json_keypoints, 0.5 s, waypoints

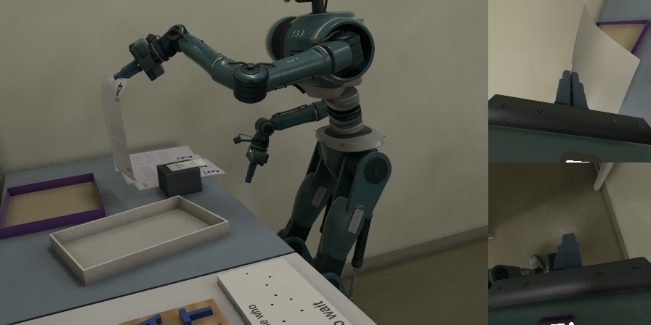R 238 -263 715, 38 -3 -92, -8 -100 0, 0. L 663 26 1188, 88 -16 -45, -47 -16 -87, 1. Base. Camera 713 1684 1385, -22 -93 -29, -96 26 -9
{"right": {"points": [192.8, -260.3, 826.3, 239.1, -253.5, 715.4, 237.5, -273.5, 715.3]}, "left": {"points": [557.0, 45.3, 1241.7, 657.6, 24.0, 1178.9, 667.7, 27.5, 1197.5]}, "base": [0.0, 0.0, 0.000]}

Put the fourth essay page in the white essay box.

{"right": {"points": [192.4, -260.0, 826.7, 238.8, -253.1, 715.8, 237.2, -273.4, 715.7]}, "left": {"points": [556.7, 45.4, 1241.9, 657.6, 24.2, 1179.7, 667.0, 27.5, 1197.0]}, "base": [30.5, 78.5, 0.097]}
